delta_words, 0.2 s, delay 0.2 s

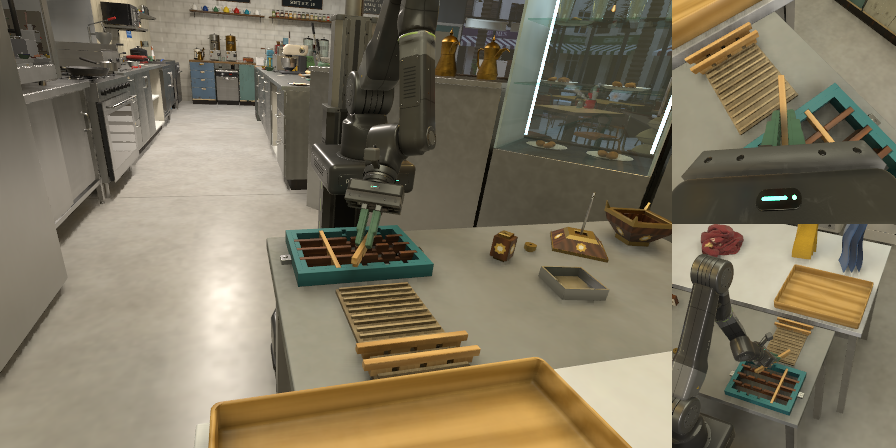R 74 330 697, -21 74 -64, -95 0 31, 9. Base. Camera 396, 2 39 92, 100 -6 0

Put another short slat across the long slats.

R left 5 down 1 away 38 ccw 18 close 9 B500500500
